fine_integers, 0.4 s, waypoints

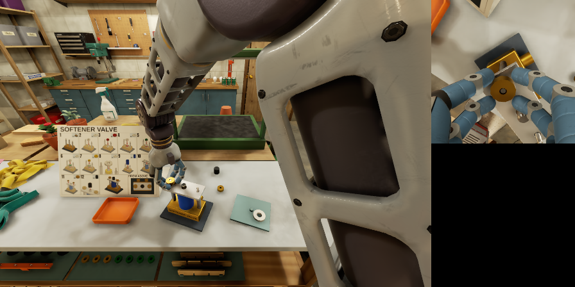R 677 347 153, 1 1 -100, 66 -75 0, 18, tips 18 -17 147, 18 17 147, -18 18 146, -18 -17 146. Camera 287 190 552, 84 0 -54, 0 -100 0
67742,34748,15270,-29395,-11004,-104,1833,1846,-1701,14663,1842,1732,14682,-1842,1798,14623,-1842,-1726,14647

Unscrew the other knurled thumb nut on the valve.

67776,34778,15235,-31159,3304,-113,1824,1841,-1698,14667,1842,1793,14639,-1842,1772,14616,-1842,-1761,14656
